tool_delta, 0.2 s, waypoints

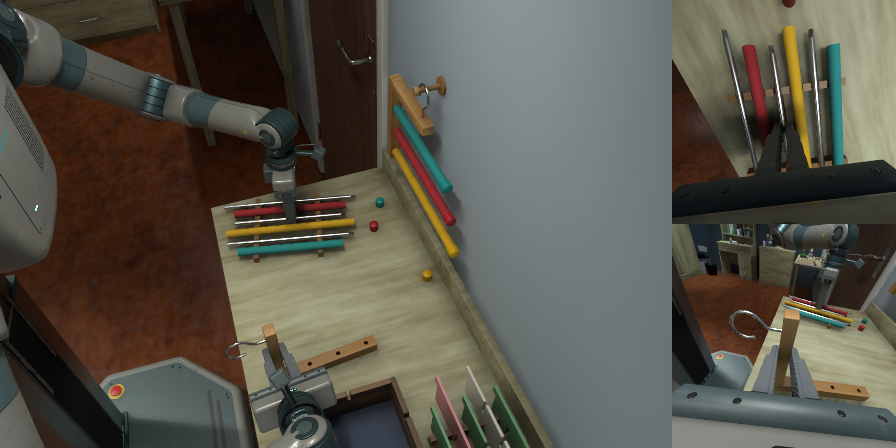R -163 916 522, -32 45 83, 93 0 36, 19. L -165 999 944, 0 100 -4, 7 -4 -100, 9. Base. Camera 1029, -4 74 67, 100 6 0

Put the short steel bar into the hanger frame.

R499500501500500500481 L500500503505500500515 B500500500
